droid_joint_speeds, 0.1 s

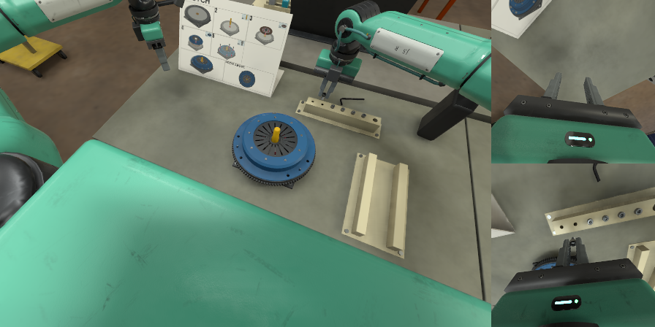R joints 91 11 -98 69 -86 82 -120, 685 -4 931, 0 1 -100, -4 -100 -1, 12. L joints 97 73 -97 97 93 -90 -23, 552 495 989, -1 -1 -100, -73 -68 1, 46. Torso joints 626. Base. Camera 116 28 1398, 43 19 -88, 40 -92 0

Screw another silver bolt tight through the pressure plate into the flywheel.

[0.03, 0.03, -0.02, 0.59, -0.06, -0.03, 0.63, 0.92, 0.00, 0.00, 0.00, 0.00, 0.00, 0.00, 0.00, 0.58, 0.000, 0.000, 0.000, 0.00]
